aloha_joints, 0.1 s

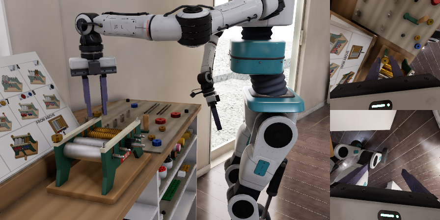R joints 55 57 -124 104 -111 40 -129, 163 -278 616, -30 14 -94, 4 -99 -16, 128. L joints 70 48 -66 66 75 -93 -48, 555 403 896, 0 -1 -100, -89 -46 0, 34. Torso joints 388. Base. Camera 215 1255 1175, 14 -94 -30, -99 -14 -2
[1.226, 0.846, -1.150, 1.156, 1.305, -1.617, -0.837, 0.27, 0.955, 0.997, -2.168, 1.814, -1.945, 0.692, -2.248, 1.00, 0.388, 0.000, 0.000, 0.000]

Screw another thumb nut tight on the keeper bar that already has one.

[1.206, 0.833, -1.110, 1.144, 1.278, -1.639, -0.396, 0.27, 0.955, 0.997, -2.168, 1.813, -1.944, 0.692, -2.248, 1.00, 0.388, 0.000, 0.000, 0.000]
